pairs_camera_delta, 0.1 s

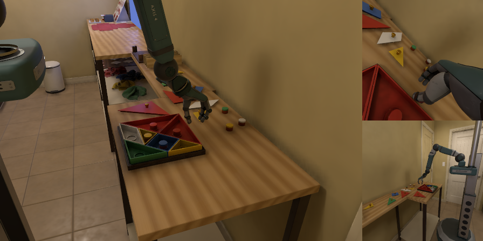R 51 -6 973, 0 88 48, 91 -20 36, 31, tips 15 24 125, 22 70 125, 4 70 125. Base. Camera 532, -1 -88 -48

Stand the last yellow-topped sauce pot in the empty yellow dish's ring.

position x=+55 y=-9 z=+14 rotation rx=+0.0 ry=+1.1 rz=+0.0 grip=-1 thumb thumb_x=+0 thumb_y=+0 thumb_z=+0 index index_x=+0 index_y=+0 index_z=+0 middle middle_x=+0 middle_y=+0 middle_z=+0 | base forward=+0 left=+0 turn_left=+0.0
